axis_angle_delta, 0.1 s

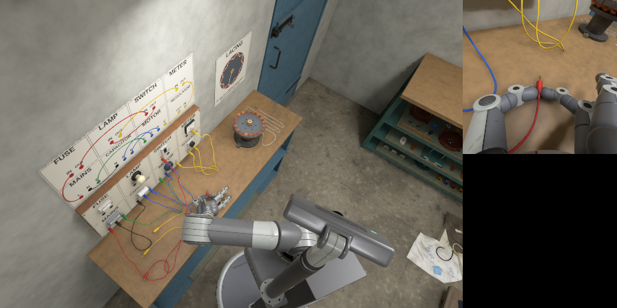R 525 192 835, 80 -30 -52, -25 -95 17, 5, tips 0 -16 158, 30 110 168, 0 12 161, -30 115 165. Base. Camera -119 443 2381, 47 -26 -85, -38 -92 7

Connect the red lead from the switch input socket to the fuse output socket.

position: -1.8 -0.1 0.9; rotation: 0.72 -0.65 0.25 0.3; gripper: 0.0; thumb: 0.0 1.6 -1.0; index: 0.0 -0.8 0.5; middle: 0.0 -2.5 -1.7; ring: 0.0 -0.8 0.5
base: 0.0 0.0 0.0
